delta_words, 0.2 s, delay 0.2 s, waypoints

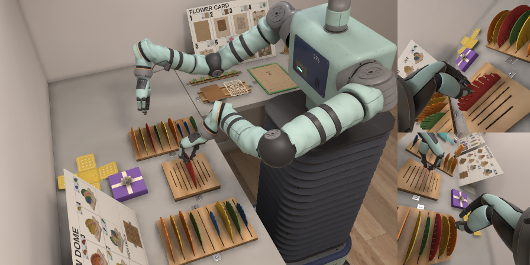R -215 800 1035, 0 100 0, -23 0 -97, 5, tips 12 26 104, 13 52 105, 5 37 62. L -64 878 868, -8 100 -2, 96 8 27, 3, tips 12 -31 105, 17 -46 105, 3 -46 106. Base. Camera 972, -2 66 75, 100 4 0

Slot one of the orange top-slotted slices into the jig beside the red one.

R right 0 tipaway 0 open 1t500500500i499500500m500500500 L left 1 up 29 near 35 tipnear 1 open 10t500504500i500495500m500493500 B501500500
